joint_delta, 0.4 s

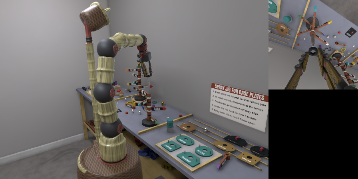R joints -46 -10 15 88 -1 65 3, 409 393 426, 27 26 -93, -69 72 0, 31. Torso joints 96. Base. Camera -120 -1066 761, 26 92 -28, 96 -28 -5

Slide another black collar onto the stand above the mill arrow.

R500493515523500469501494
